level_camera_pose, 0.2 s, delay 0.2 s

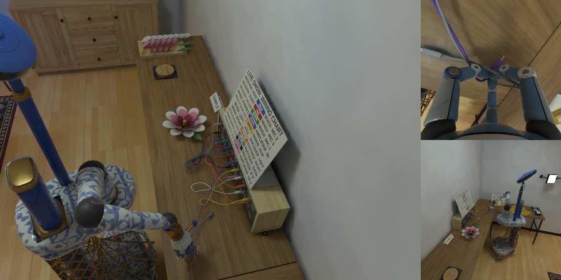R -21 1378 580, 34 94 -7, 28 -17 -94, 0, tips 0 -9 134, 5 3 131, -6 7 135. Base. Camera 1430, 4 74 67, 100 -5 0
R495845395534594493528483406000t500500500i500500500m500500500 B500500500

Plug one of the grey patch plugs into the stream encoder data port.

R495846394534594492528482406000t500509494i492496495m511490490
